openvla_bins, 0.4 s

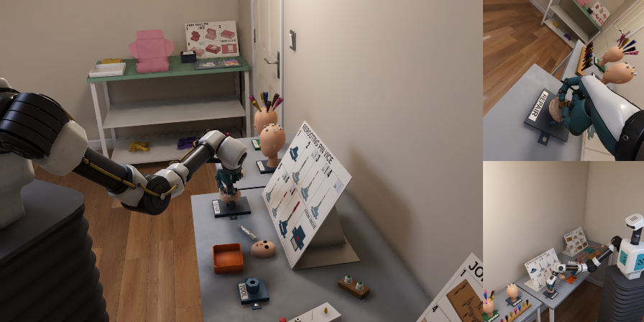R -50 102 1468, 3 88 47, -15 -46 88, 0, tips 10 36 106, 26 56 108, 6 45 69, -10 41 62, -21 40 57. Base. Camera 778, -4 -90 -42

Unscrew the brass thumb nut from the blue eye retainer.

128 128 128 128 128 128 11 127 122 129 130 135 130 128 128 128 128 128 128 128 128 128 128 128 128
